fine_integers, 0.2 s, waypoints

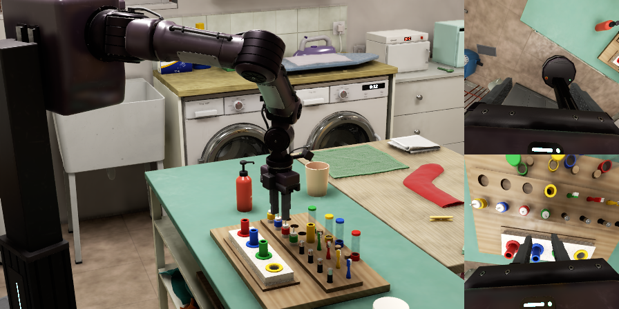R 403 -368 133, 0 0 -100, -19 -98 0, 36. L 369 299 534, 0 0 -100, 0 -100 0, 110. Base. Camera -718 -1385 809, 65 69 -32, 72 -69 -3
40339,-36843,13265,31265,-2983,25,3563,36886,29915,53437,31413,-18,-28,11000,0,0,0

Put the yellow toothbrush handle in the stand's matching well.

44551,-39067,13162,31256,-2981,58,3563,36888,29915,53435,31410,-16,-12,11000,-3,-23,-4
